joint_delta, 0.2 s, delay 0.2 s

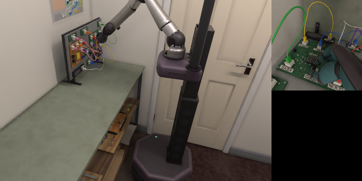R joints 28 50 9 86 73 -19 110, 681 -337 1135, 78 -62 -4, -7 -2 -100, 5, tips 18 33 124, 16 61 125, 7 44 65, -10 41 59, -21 41 53. Torso joints 865. Base. Camera 120 1258 1667, 11 -84 -53, -98 -17 7

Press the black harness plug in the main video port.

R499498501504498499503514t497491500i499510500m500499507r500499507l500498508 B500500500
